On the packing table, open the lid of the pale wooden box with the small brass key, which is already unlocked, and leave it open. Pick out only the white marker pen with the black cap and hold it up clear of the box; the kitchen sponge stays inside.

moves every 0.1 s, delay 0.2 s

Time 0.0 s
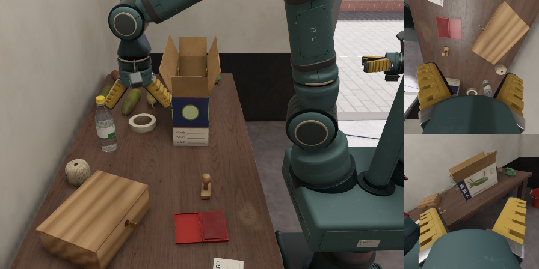C533 R632601511407516534536519591087e691521453 L464591419500600500400500497087e542511414

hold
L500503498498501501500
L499507496495503501500
L499512493491506502500
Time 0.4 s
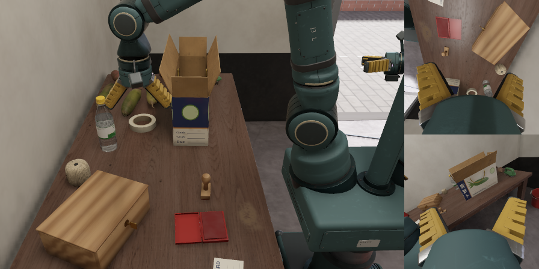C533 R632601511407516534536519591087e691521453 L464591419500600500400500497087e542511414

L498517490487509504500
L499520488485510504500
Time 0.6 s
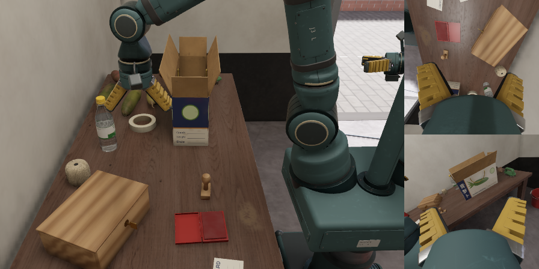C533 R632601511407516534536519591087e691521453 L464593417499600495400499500087e542511414

L499520488485510504500
L498520488485510505500
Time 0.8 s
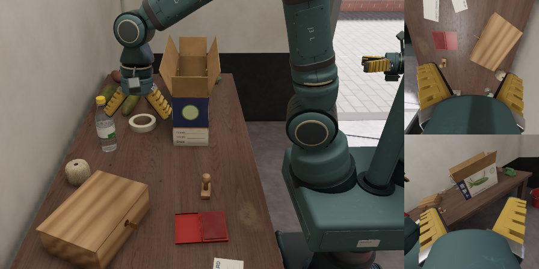C533 R632601511407516534536519591087e691521453 L464597415495599485400496507087e541511415

L498520488484510505500
L499520488484510504500
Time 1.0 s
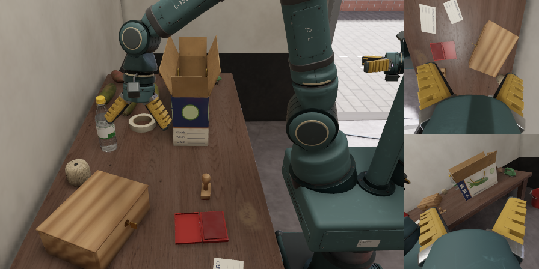C533 R632601511407516534536519591087e691521453 L463602412491596475401494515087e540511416

L499520488485510504500
L500520487485510505500
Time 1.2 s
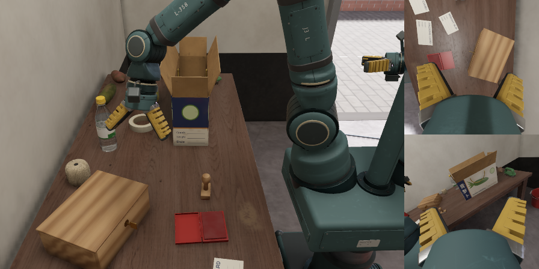C533 R632601511407516534536519591087e691521453 L463606410485592464403493523087e539512417

L501520487484510505500
L501519488484510504500
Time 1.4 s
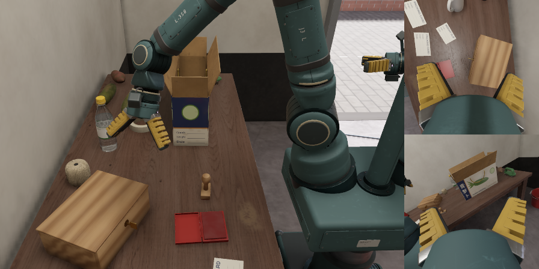C533 R632601511407516534536519591087e691521453 L463611407479587456405493531087e537512417

L501519488484510504500
L502519488484510504500
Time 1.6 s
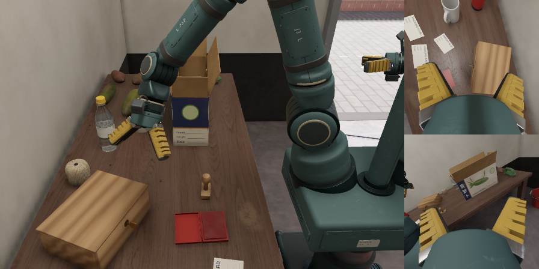C533 R632601511407516534536519591087e691521453 L463615404473581448408494539087e534513418

L503519488485510505500
L504519488485511505500
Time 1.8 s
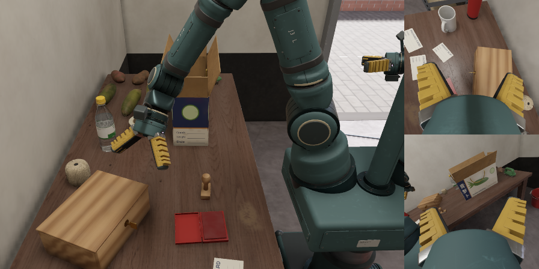C533 R632601511407516534536519591087e691521453 L463619402467573441411496546087e530515419

L504519488485511504500
L504519488484510504500
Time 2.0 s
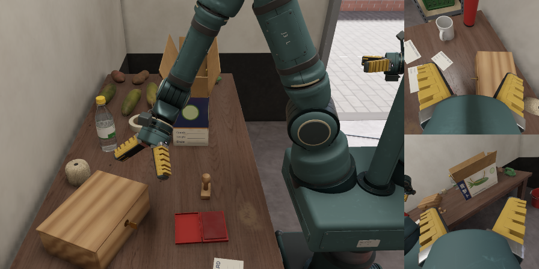C533 R632601511407516534536519591087e691521453 L464623399459565436415499553087e525517420

L505519488484510505500
L505520488484510505500
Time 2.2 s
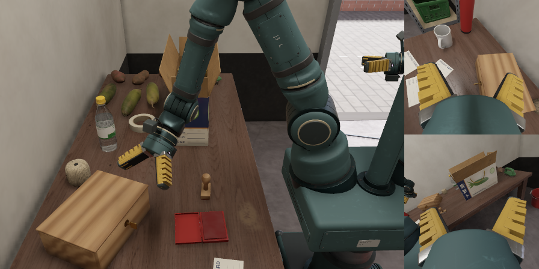C533 R632601511407516534536519591087e691521453 L465627397452557433420503559087e519520421

L505519488485510504500
L506519488485510504500
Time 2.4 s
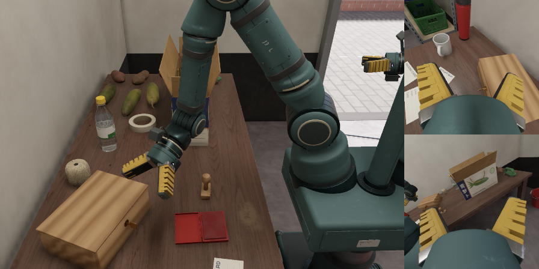C533 R632601511407516534536519591087e691521453 L466632394445547430424507565087e512525423

L506519488485510504500e461541500
L505516490487509504500
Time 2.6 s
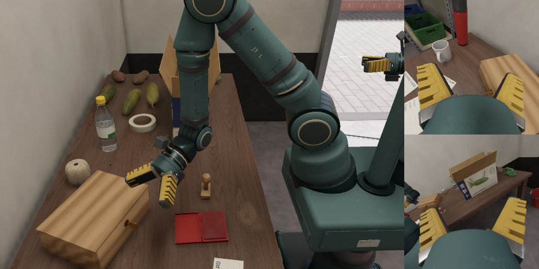C533 R632601511407516534536519591087e691521453 L467636391439537430429513569087e504531424

L504511493491506503500
L502506497495504502500
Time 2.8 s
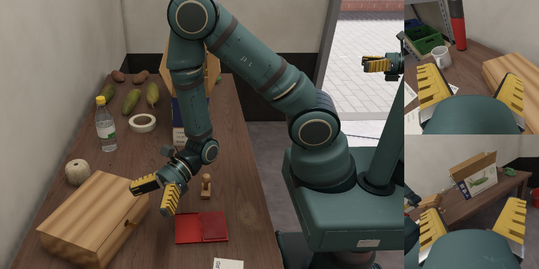C533 R632601511407516534536519591087e691521453 L468640389433528431433518572087e495540424

L501503499497502501500
hold
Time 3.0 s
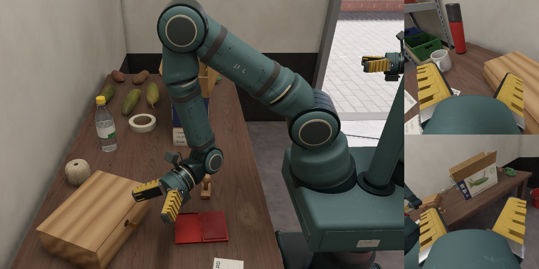C533 R632601511407516534536519591087e691521453 L469642388430523433436521574087e490547424

L500501499
hold
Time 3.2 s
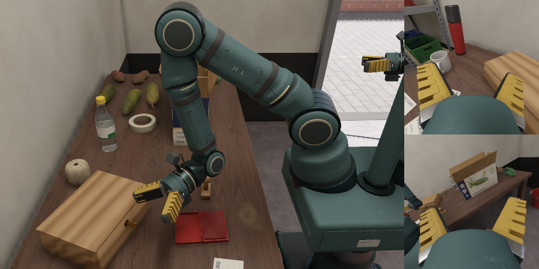C533 R632601511407516534536519591087e691521453 L469642387429521433437522574087e489549424

hold
L499501499
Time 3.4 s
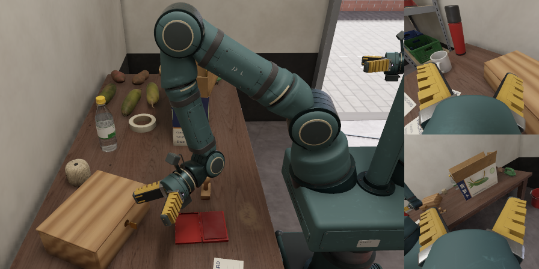C533 R632601511407516534536519591087e691521453 L469642387429521433437522574087e488549424

L496507492499500501500
L492515484498500502500
L487523476497500502500
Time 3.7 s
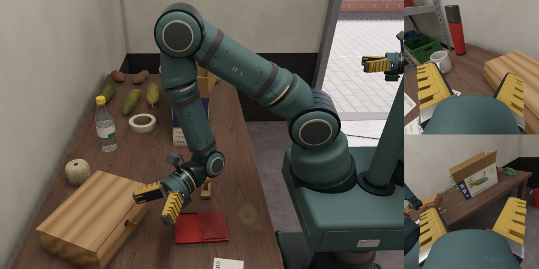C533 R632601511407516534536519591087e691521453 L469643387429521433437522574087e488550424

L484528471497500502500
L484530471497500503500
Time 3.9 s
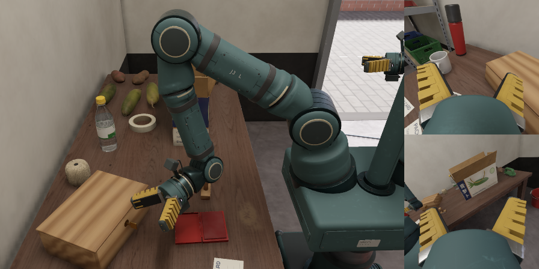C533 R632601511407516534536519591087e691521453 L468646384428519433436522574087e485554423

L485529476498500503500e486536486
L486528486e490532488
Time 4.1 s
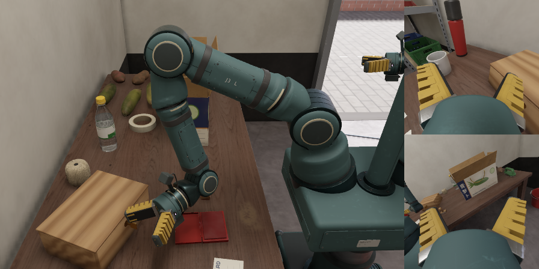C533 R632601511407516534536519591087e691521453 L464652378428516432436523573087e481562421

L489525496
L491516502500500500500
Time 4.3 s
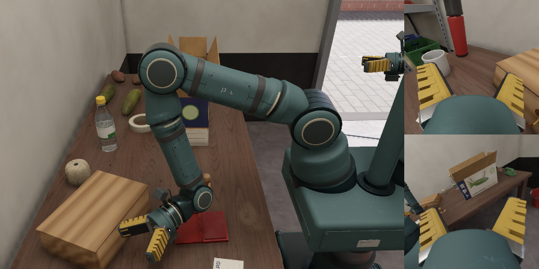C533 R632601511407516534536519591087e691521453 L461658372428513432435522573087e478570418

L491507504
L493501503
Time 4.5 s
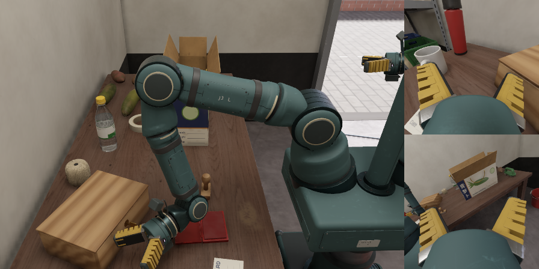C533 R632601511407516534536519591087e691521453 L458664371428513432435522573087e477576417

L496498502
L497497501
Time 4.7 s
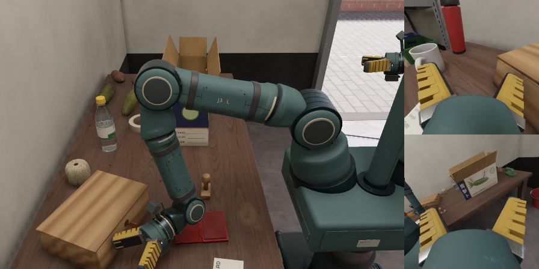C533 R632601511407516534536519591087e691521453 L456665372428512432435522573087e476577418

L497497501
L497496501
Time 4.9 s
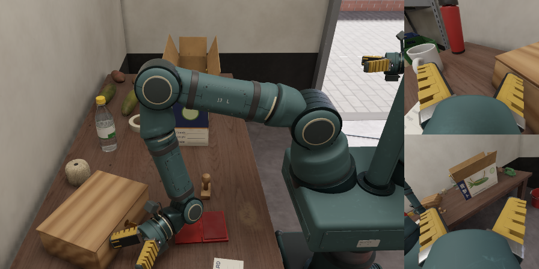C533 R632601511407516534536519591087e691521453 L455665372428512432435522573087e476577418

L497495501
L497493502
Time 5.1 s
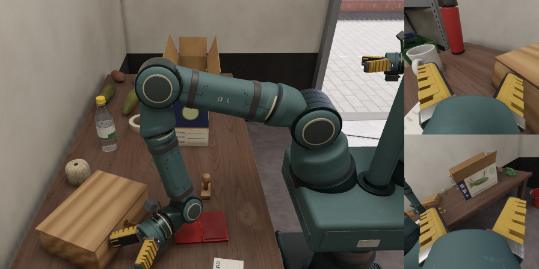C533 R632601511407516534536519591087e691521453 L455665372428512432435522573087e476576418

L496490502
L494485503
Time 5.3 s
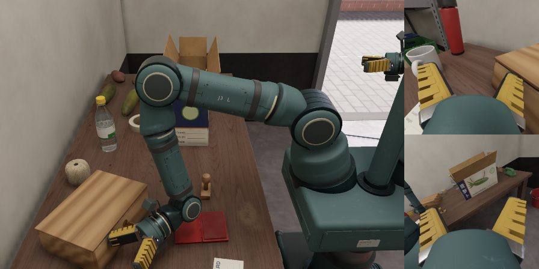C533 R632601511407516534536519591087e691521453 L454664373428513432435523573087e477575418

L491480503
L487476505
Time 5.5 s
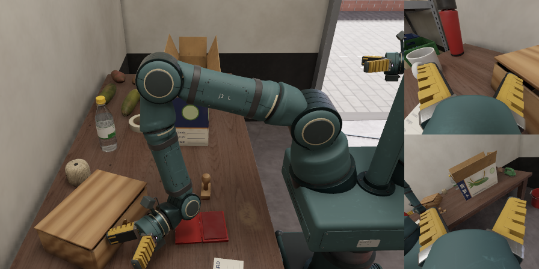C533 R632601511407516534536519591087e691521453 L453662373428512432435522573087e477573419

L481470507501500499500
L477468508504502494500
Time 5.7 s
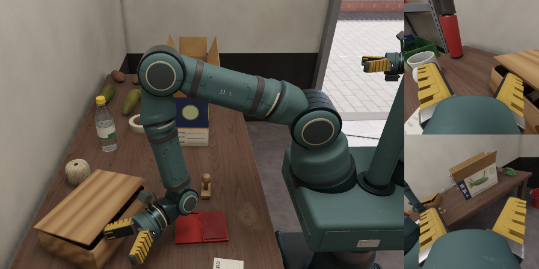C533 R632601511407516534536519591087e691521453 L452658374428513432435522573087e479568420

L476469507507505489500e528450495
L476472507509507486500
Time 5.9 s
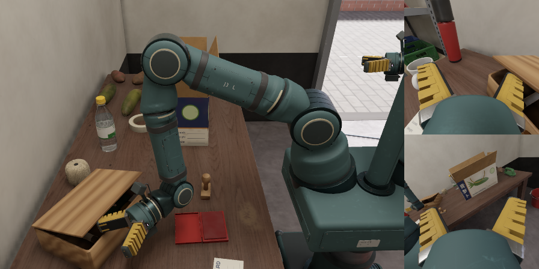C533 R632601511407516534536519591087e691521453 L448651375428513432435522573087e482561421

L477475507510508485500
L477478507511508485500
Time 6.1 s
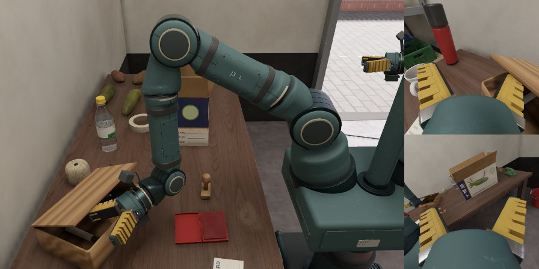C533 R632601511407516534536519591087e691521453 L443645377427522435440524576087e487551420

L476480507511507485500
L476483507510507486500
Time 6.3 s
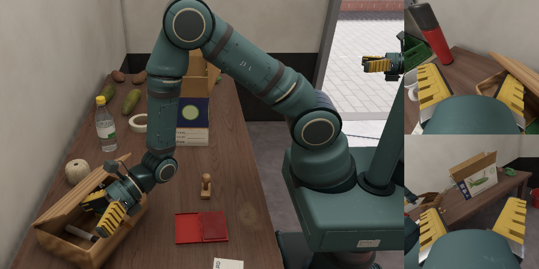C533 R632601511407516534536519591087e691521453 L438639378427534442447525581087e494541419

L475485508510508486500
L473488509510507485500
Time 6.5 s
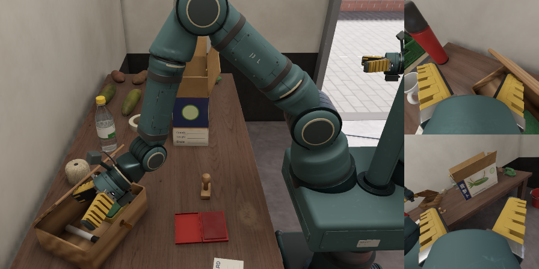C533 R632601511407516534536519591087e691521453 L432635380428547449454524586087e500535418

L473490509510507485500
L474493510510507486500
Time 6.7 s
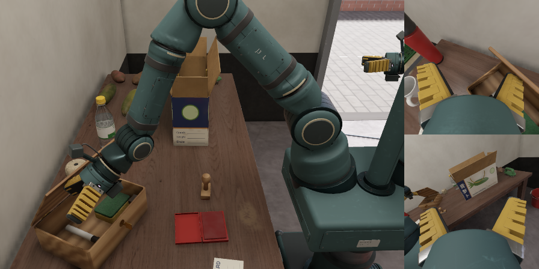C533 R632601511407516534536519591087e691521453 L427632381431558456462522590087e503532418

L475496510510506488500
L474497512510507488500
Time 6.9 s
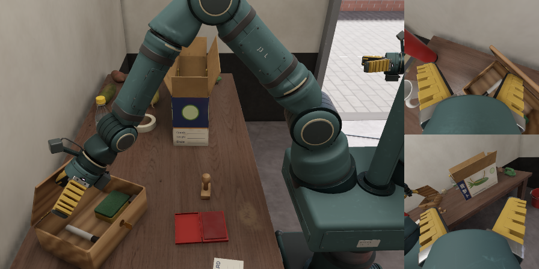C533 R632601511407516534536519591087e691521453 L421629383436568464469520593087e504531419

L474498511509507487500
L474500510509507486500e479524508
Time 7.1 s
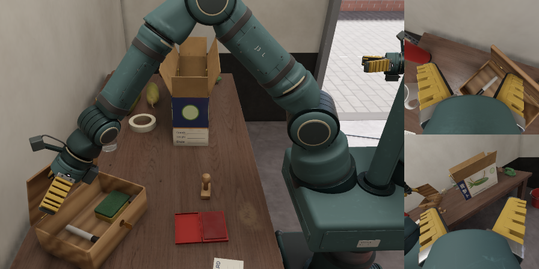C533 R632601511407516534536519591087e691521453 L415628385441576472475516596087e501534423

L476503509509507486500
L487504513508505488500
